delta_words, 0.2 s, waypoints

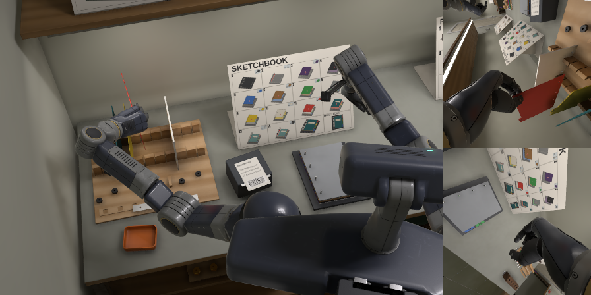R 376 1132 1058, 61 75 -25, -29 50 81, 9, tips 15 30 124, 15 64 126, 6 44 74, -10 40 66, -21 39 60. L -309 1155 1071, -18 50 85, -98 0 -21, 0, tips 18 -44 123, 23 -55 123, 6 -54 125, -10 -40 66, -22 -39 59. Base. Camera 1422, -3 77 63, 100 4 0

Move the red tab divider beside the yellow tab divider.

R right 0t500500500i500500500m500500500r500500500l500500500 L left 1 down 39 near 1 tipaway 0t503475487i498513494m499511494r500500500l500500499 B500500500
